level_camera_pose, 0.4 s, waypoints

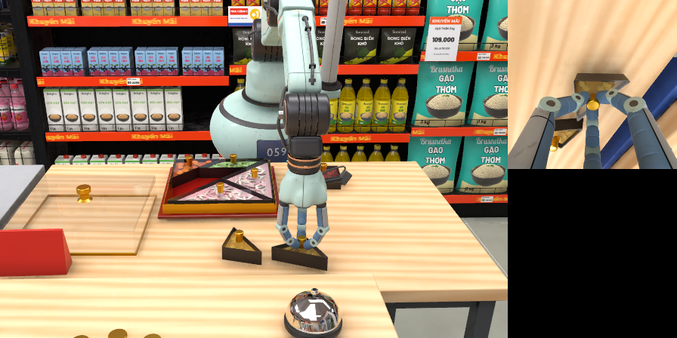R 92 547 906, 0 100 0, -9 0 -100, 9, tips 0 -12 146, 12 7 146, -9 6 146. Base. Camera 1414, 0 40 92, 100 0 0
R523637477500600500491500400009t500500500i500500500m500500500 B500500500

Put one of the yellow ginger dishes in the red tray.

R523624477500600500491500400000t500513493i484491490m517490490
